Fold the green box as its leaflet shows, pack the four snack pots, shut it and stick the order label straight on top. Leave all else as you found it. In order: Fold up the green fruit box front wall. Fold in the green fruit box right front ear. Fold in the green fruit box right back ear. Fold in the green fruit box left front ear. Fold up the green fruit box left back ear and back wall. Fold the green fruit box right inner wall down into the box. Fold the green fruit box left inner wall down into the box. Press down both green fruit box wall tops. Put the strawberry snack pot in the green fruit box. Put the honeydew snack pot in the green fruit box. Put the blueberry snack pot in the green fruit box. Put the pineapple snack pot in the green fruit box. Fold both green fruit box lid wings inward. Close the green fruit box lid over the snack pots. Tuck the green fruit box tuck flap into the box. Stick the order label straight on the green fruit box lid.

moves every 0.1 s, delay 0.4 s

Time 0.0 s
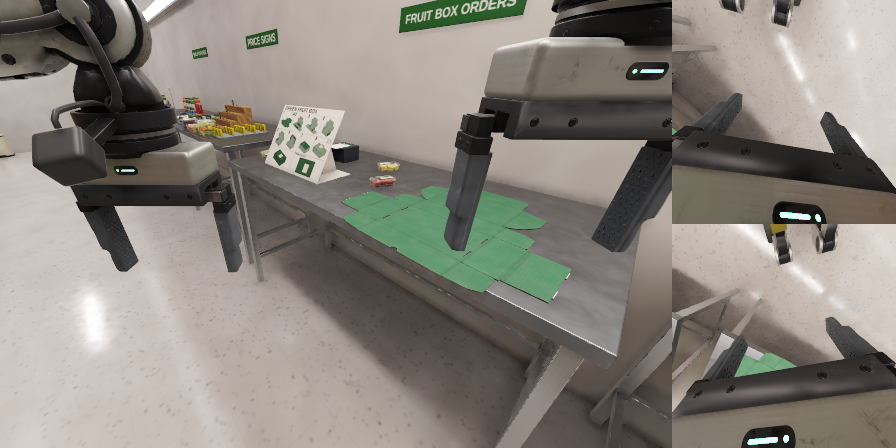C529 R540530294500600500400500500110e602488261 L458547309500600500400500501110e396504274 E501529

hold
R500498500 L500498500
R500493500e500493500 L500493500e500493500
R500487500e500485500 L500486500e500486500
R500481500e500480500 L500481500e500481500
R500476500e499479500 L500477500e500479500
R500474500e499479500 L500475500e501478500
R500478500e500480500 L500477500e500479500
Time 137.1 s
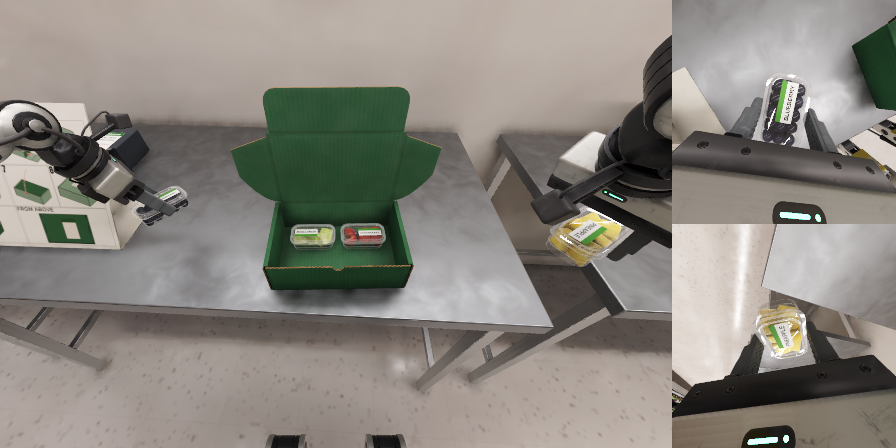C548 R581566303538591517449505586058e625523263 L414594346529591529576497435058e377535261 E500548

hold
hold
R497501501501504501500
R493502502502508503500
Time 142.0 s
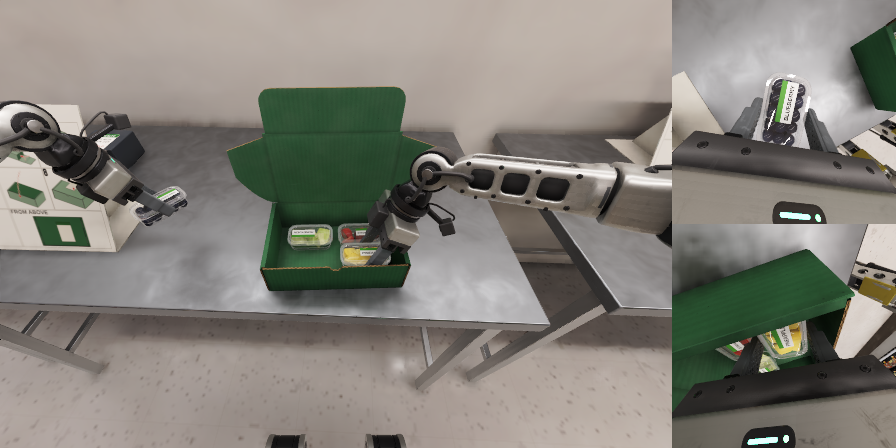C548 R516612326458590488503488401058e598547294 L413594346529591529576497435058e377535261 E500548

hold
hold
L507499497500501500500
R500501500500500500506 L515498494500503500500
L526495490500505500500
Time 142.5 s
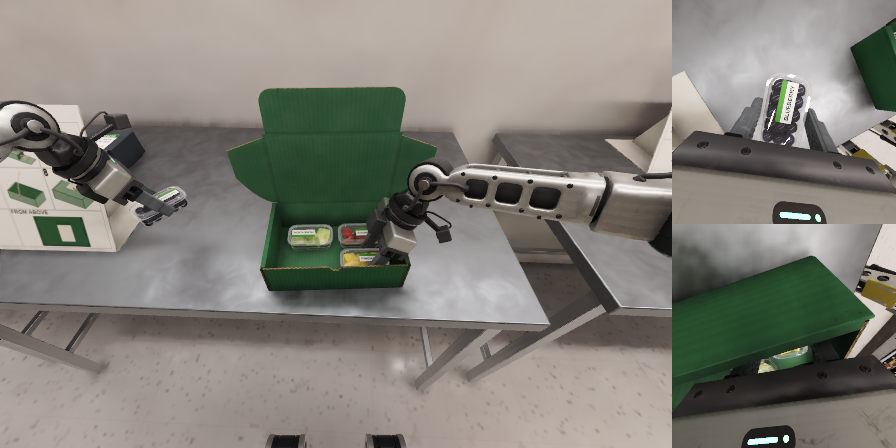C548 R516616326458590488503488401058e597549294 L413594346529591529576497435058e377536261 E500548

L536494487499507499500
R500498500 L542493485499509499500
R500494500 L545492484499510499500
R500485501 L546492485499511499500
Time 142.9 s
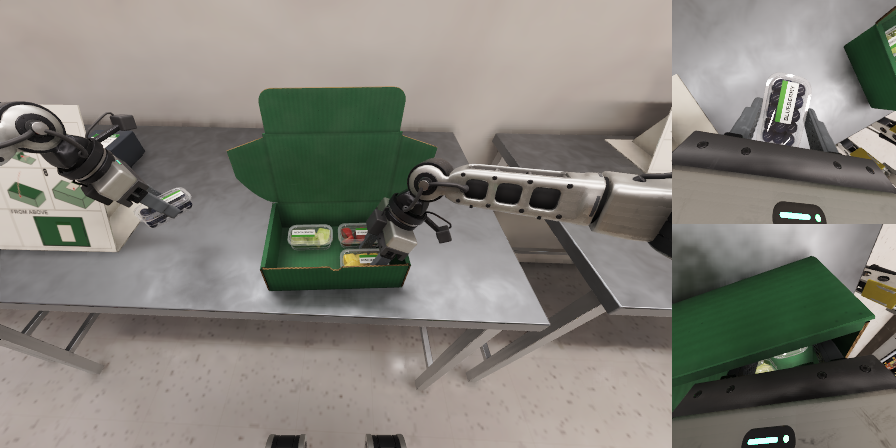C548 R516616326458590488503488401064e597549294 L418593344530591528574497433058e377535261 E500548

R500476501 L546492486499512499500
R501467502 L546492487499512499500e511499520
R500460503 L546493488499513499500e514498523
R499457504501496502500 L547494489498514499500e517500526
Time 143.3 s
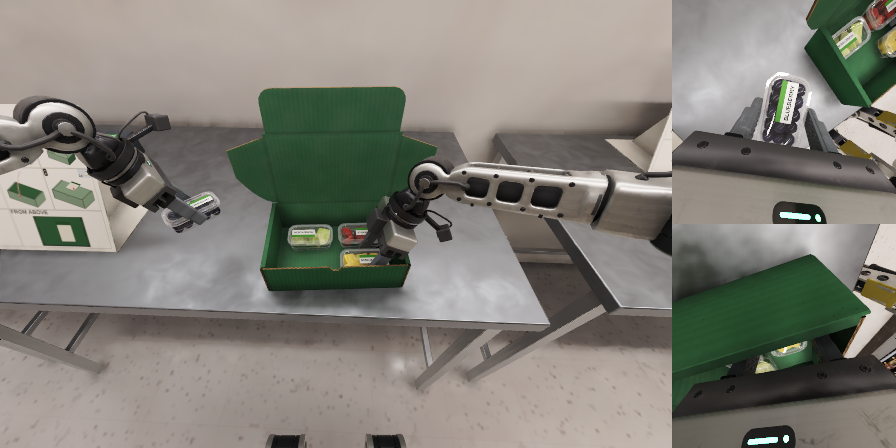C548 R516614326458590488503488401064e597549294 L436590337534591522564495423058e378536264 E500548

R499457503504492503500 L547495491498515499500e520500528
R499460503507487505500 L547498492498517499500
R499461503510481508503 L546502492499519498500
R501461504513477510500 L542508492498520498500
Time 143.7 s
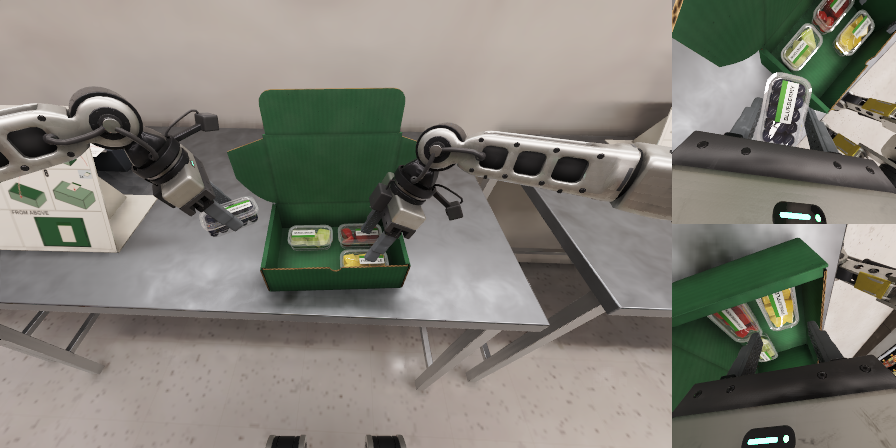C548 R516599327458590488504489401064e599543294 L457587332539591514548493412058e383536273 E500548

R502458506515475511500 L536512493498519499500
R504457509517474512500 L526512495499514499500
R507458511519473513500 L515509497500509499500
R510460513520473513500 L506505499500504499500
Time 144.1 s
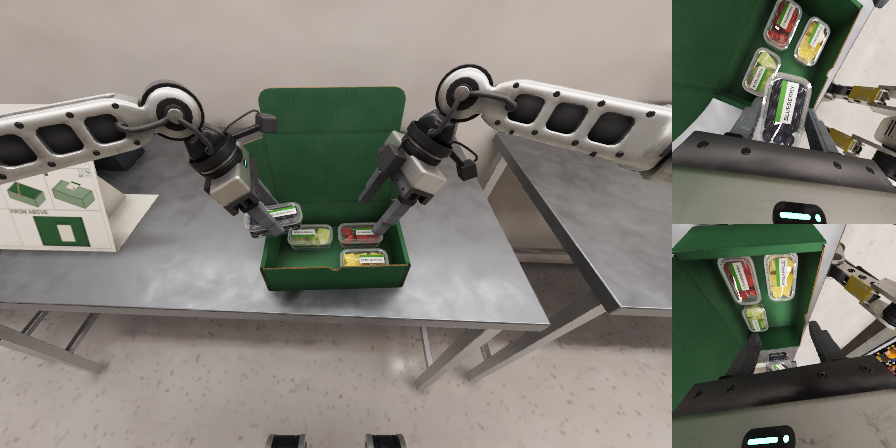C548 R515581328452587488527502404067e600536294 L477587328542591500522490403058e393536285 E500548

R512462515521474514500
R514466516522475515500
R516470517523476515503
R517475519524478515500
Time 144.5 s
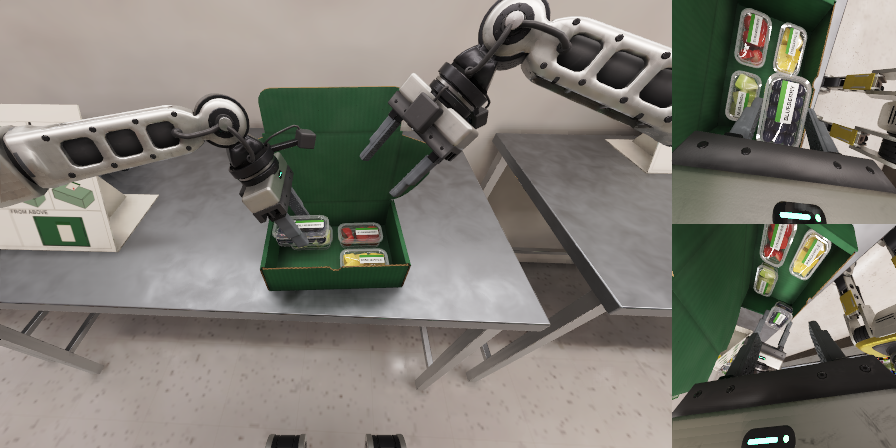C548 R518562332441580490559534427067e603534292 L487591326542590491503488401058e403540293 E500548

R517479520525479515500
R517484518526481514500
R515489516525483513500
R511493513519488510500
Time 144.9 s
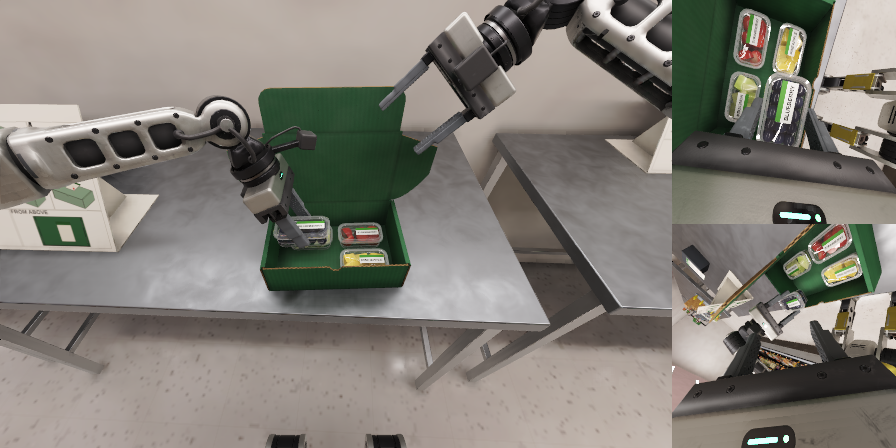C548 R524547340428568490567567468070e604535291 L487592327543590491503488401058e403540293 E500548

R507496509512492506500
R503499504506496503500
hold
R500500499
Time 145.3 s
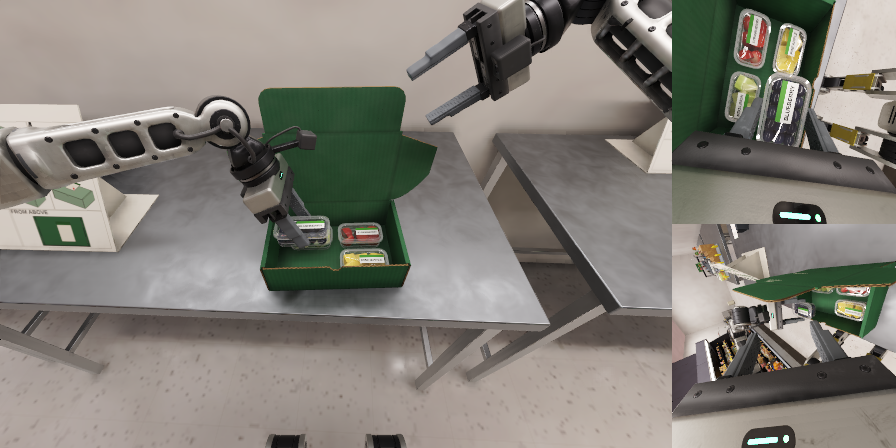C548 R531541348417555492554583513070e604538291 L487592327543590491503488401058e403540293 E500548

hold
L500501499
L500506499
L500513499
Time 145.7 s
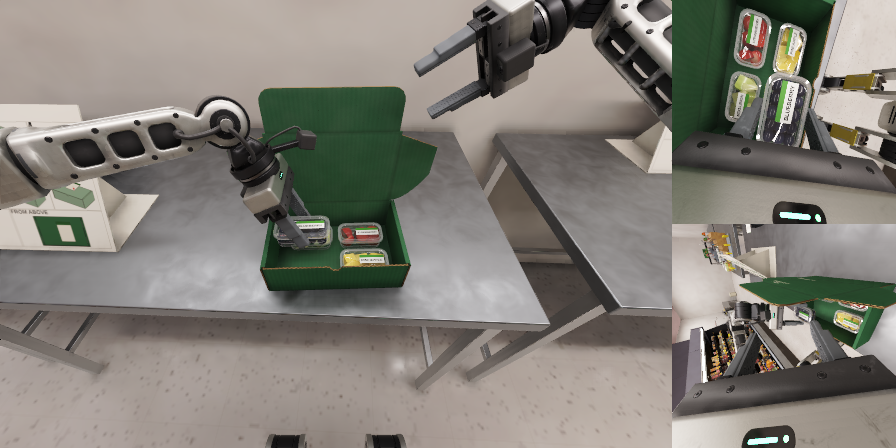C548 R533540349415552492550584522070e603539291 L487592327543590491503488401058e403540293 E500548

L500523499
L500531497
L500532497
L500530497
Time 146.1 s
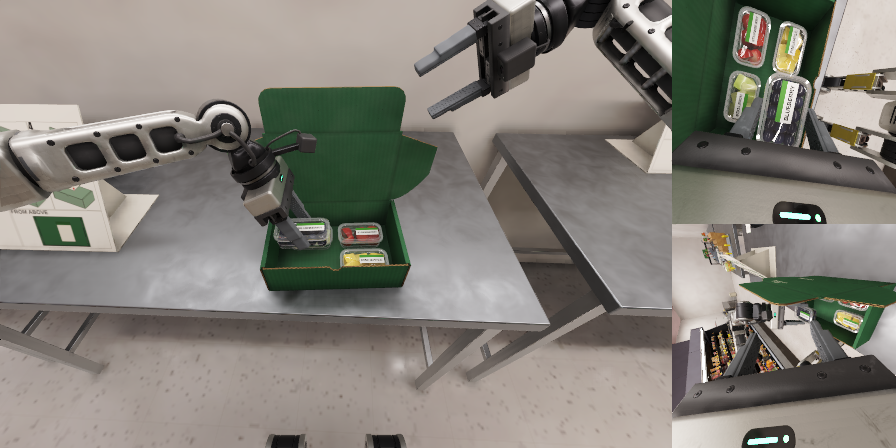C548 R533540349415553492550584522070e603539291 L487594326543590491503488401058e403541293 E500548

L500526498
L500521499
L500514499e503503501
L500509500
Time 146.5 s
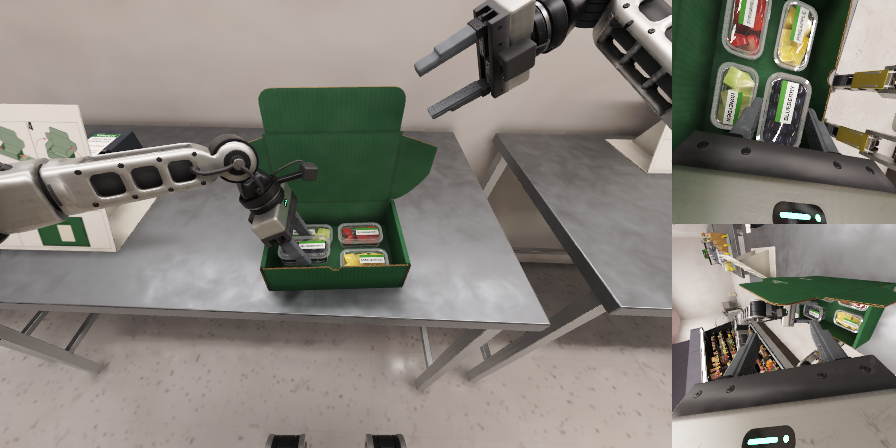C548 R533540349415553492550584522070e603539291 L487606325543590491503488401058e404546292 E500548

hold
L499502500
hold
hold
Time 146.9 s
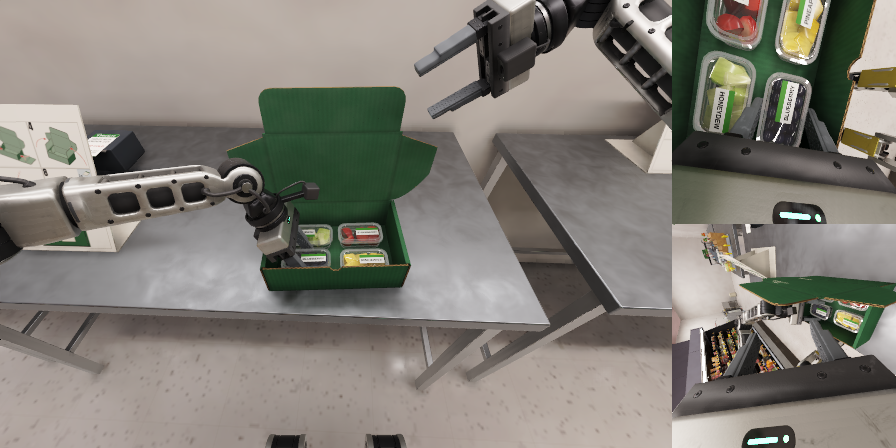C548 R533540349415553492550584522070e603539291 L487615325543590490503488401058e405550292 E500548

L500500500500500500500
hold
hold
hold
R504498499504499501500 L500500500500500499490
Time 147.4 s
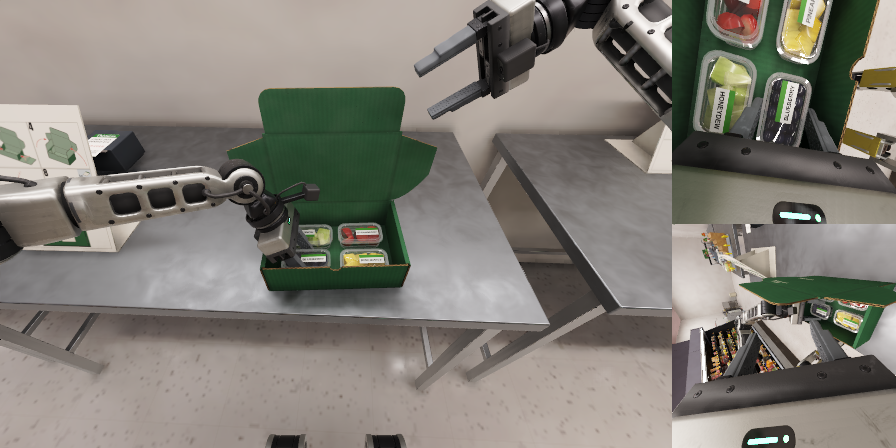C548 R533541349415553492550584522070e603539291 L487615325542590491504489401058e405550292 E500548

R508496498509497503500 L500500500500500499506
R512495499517494505500
R514496500525492508500
R511501506530490510500 L500499500499500500500
R505507512533489511500 L500496500
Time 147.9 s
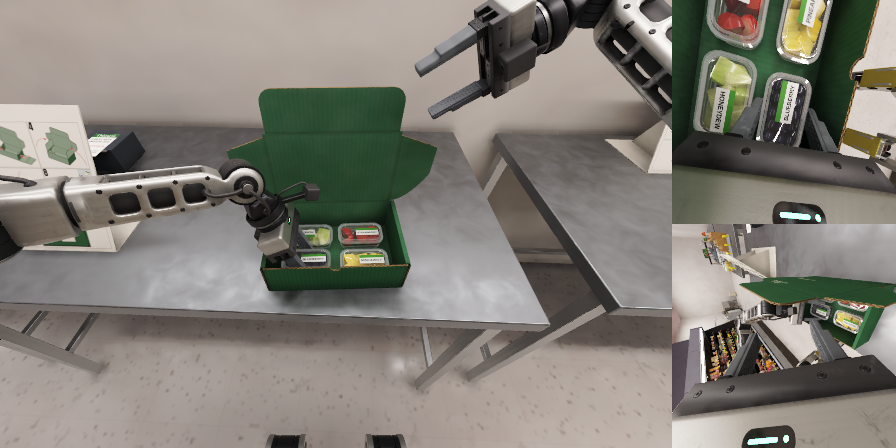C548 R533540349415552492550584523070e604539291 L487615325542590491504489401058e405550292 E500548

R498514516534489511500 L500487501
R494520517535489511500 L500476501
R491526515534489511500 L500466502
R490529511533490510500 L499459502500500499500
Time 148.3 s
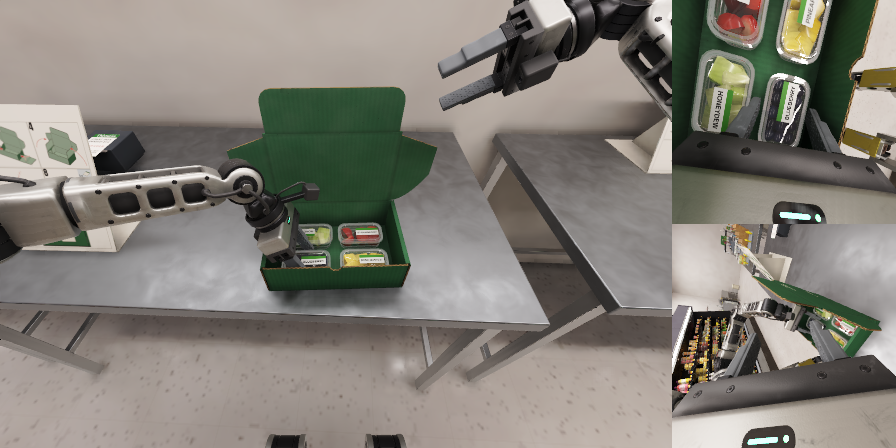C548 R539539350410544499535574557070e607544287 L487615325542590491503488401064e405550292 E500548

R491528505529491509500 L493459500500500497500
R494525500525492508500 L485462496501500494503
R496518497517494505500 L476466493501500489500
R498511496510497503500 L469468492502499486500
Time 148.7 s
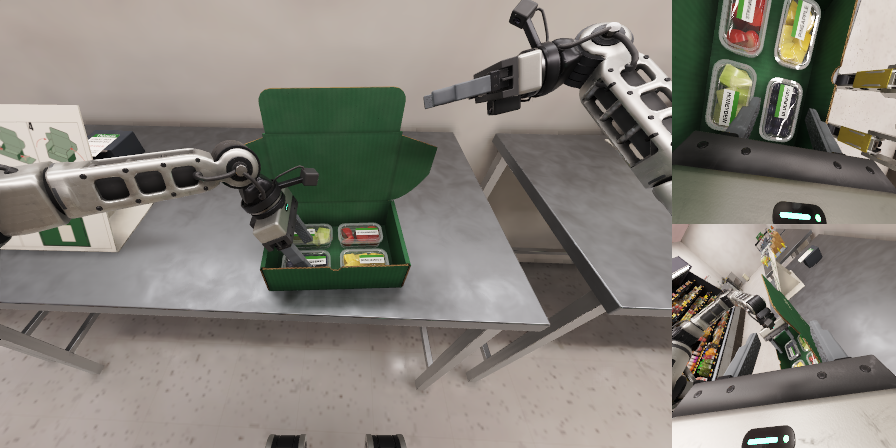C548 R537546356404529502515544588070e602554288 L487607325542590491503488401064e404546292 E500548

R500504498505499501500 L468466496502499484500
L471461501502500483500
L476458507502499482500
L480457512502499482503
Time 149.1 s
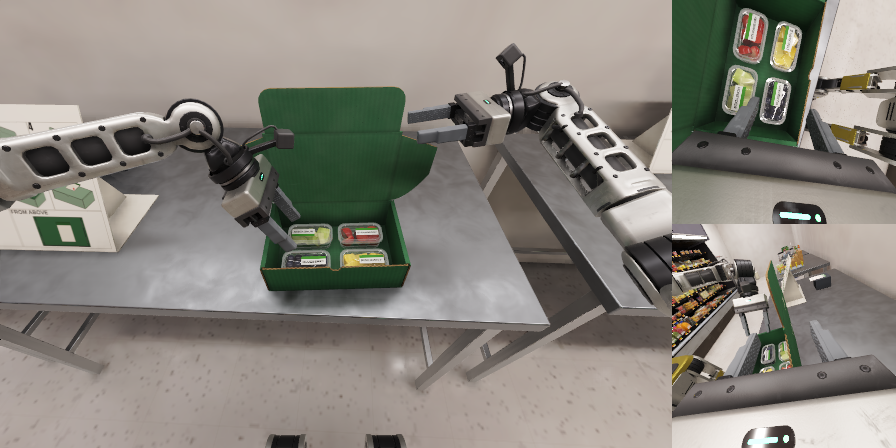C548 R534558357401515497498504600070e596563288 L481588324551586492503489401067e395541286 E500548

L485458518502499483500e496496494
L489461523502499483500e499497499
R500501500 L493468527502499482500
L497476529502499482500
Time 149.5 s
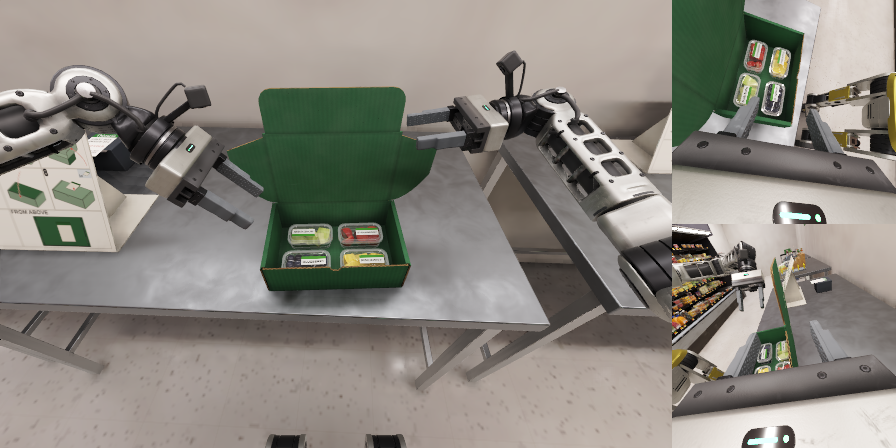C548 R534559357401514497497500600070e596564287 L468571324571570496502493400067e383539271 E500548

L501487532502499483500
L505498533503499483500
L508511532503499484500
L508519529502499486500
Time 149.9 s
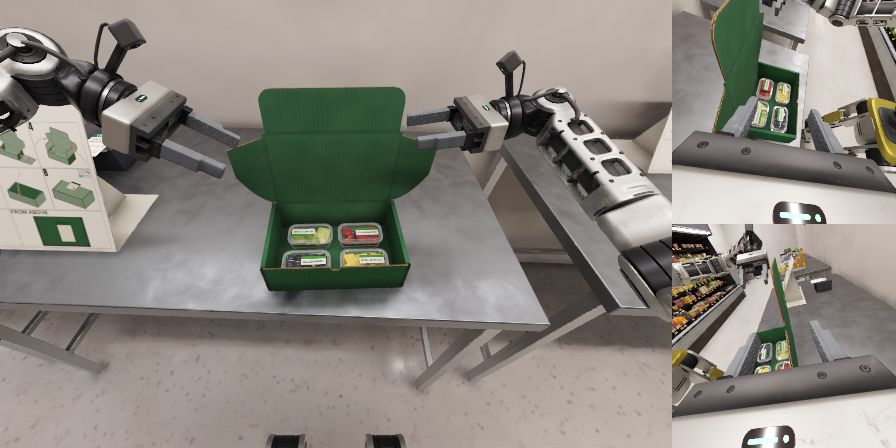C548 R534559357401514497497500600070e596564288 L463554334587549499502496400070e382539271 E500548

L507519521501499489500
L505514513501499493500
L503507506
hold
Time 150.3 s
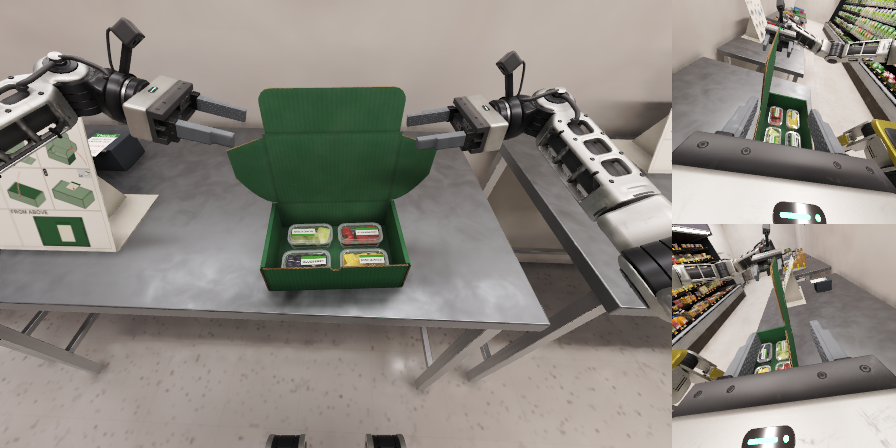C548 R534559357401514497497500600070e596564287 L464553348597525502502499400070e389546278 E500548

hold
hold
R498506500 L501506500
R496513500500500500493 L503514501500500500493
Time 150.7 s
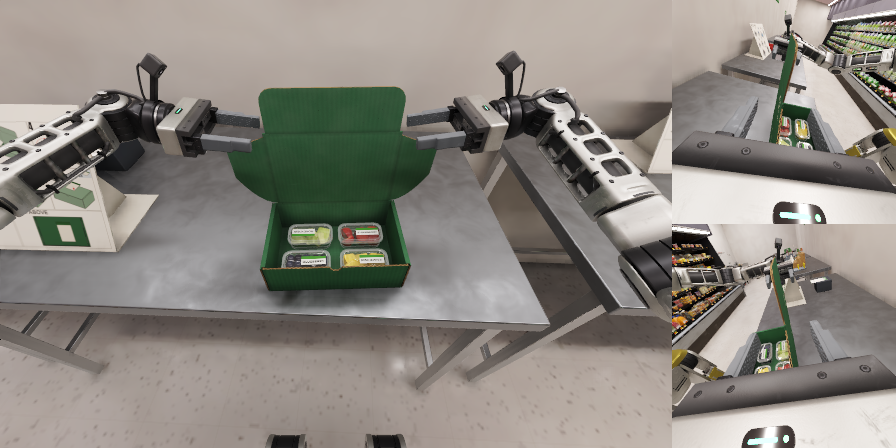C548 R534559357401514497497500600070e596564287 L466559354599514503503500400070e395553283 E500548

R494522501 L506523502
R492528501 L509528501500500500493
R490526500 L510525500
R490519498500500500505 L510519499500500500506
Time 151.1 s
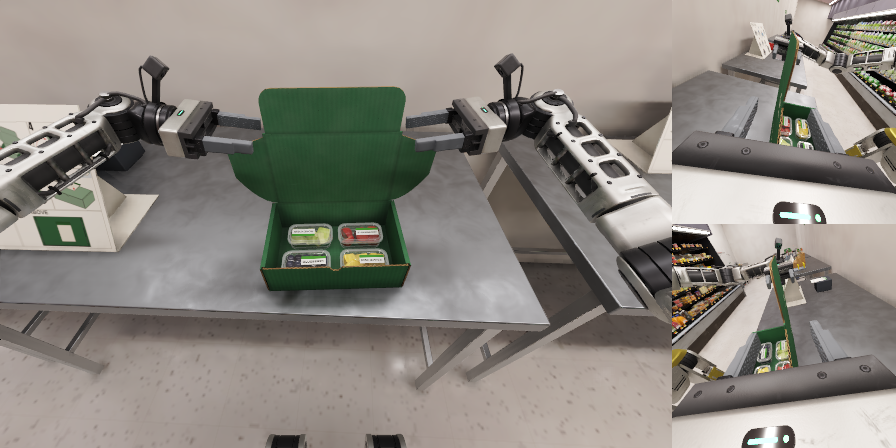C548 R533561357401514497497500600070e596564287 L467561355599514503503500400070e395553283 E500548

R491510494 L509511495
R492505490500500500524 L508505490500500500524
R493502484 L508501485
R490501480500499500517 L512501481500500500518
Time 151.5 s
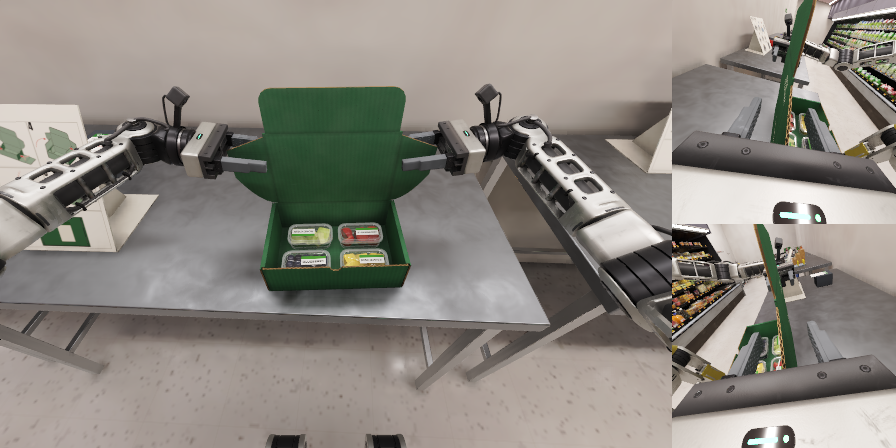C548 R530570357401514497497500600063e593568287 L470570355599514503503500400061e398558283 E500548

R482501480 L519501480
R475500483 L526500482e496500496
R471502488 L529503489
R470503492500499500492 L529502494500501500492
